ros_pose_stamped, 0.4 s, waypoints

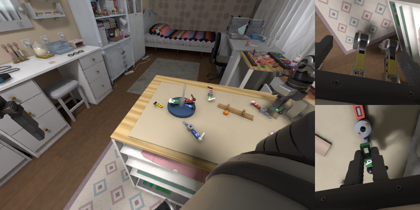R 127 -741 67, 0 0 -100, -36 -93 0, 14. L 378 142 228, 0 0 -100, 0 -100 0, 110. Base. Head -34 41. Camera 109 -48 442, 62 -43 -66, -57 -82 0
right_pose: {position: {x: 0.1275, y: -0.7409, z: 0.0667}, orientation: {x: 0.983, y: -0.185, z: 0.000, w: 0.001}}
right_gripper: {position: 0.0142}
left_pose: {position: {x: 0.3777, y: 0.1418, z: 0.2284}, orientation: {x: 1.000, y: 0.000, z: 0.000, w: 0.000}}
left_gripper: {position: 0.1100}
base: {forward: 0.0000, left: 0.0000, turn_left: 0.000}
head: {pan: -0.602, tilt: 0.721}

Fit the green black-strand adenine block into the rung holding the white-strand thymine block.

right_pose: {position: {x: 0.1273, y: -0.7408, z: 0.0372}, orientation: {x: 0.981, y: -0.192, z: 0.006, w: -0.001}}
right_gripper: {position: 0.0094}
base: {forward: -0.0003, left: 0.0000, turn_left: 0.000}
head: {pan: -0.600, tilt: 0.722}
